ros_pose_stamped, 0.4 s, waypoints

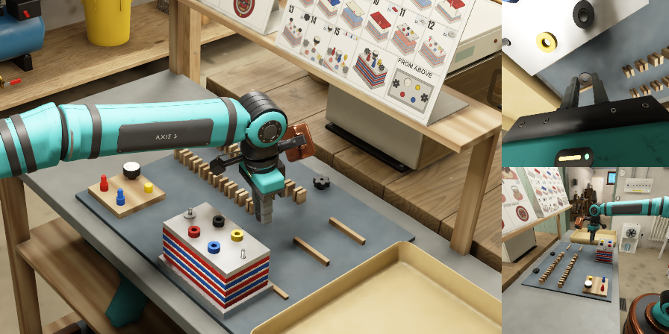R 655 -205 136, 10 -3 -100, 34 94 1, 23. Base. Camera -331 -1087 1146, 60 56 -56, 71 -71 5
pose: {position: {x: 0.6550, y: -0.2054, z: 0.1356}, orientation: {x: 0.172, y: 0.984, z: -0.005, w: 0.049}}
gripper: {position: 0.0234}
base: {forward: 0.0000, left: 0.0000, turn_left: 0.000}

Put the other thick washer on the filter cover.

pose: {position: {x: 0.5591, y: -0.2559, z: 0.1712}, orientation: {x: 0.247, y: 0.969, z: -0.002, w: 0.021}}
gripper: {position: 0.0185}
base: {forward: 0.0001, left: 0.0002, turn_left: 0.000}
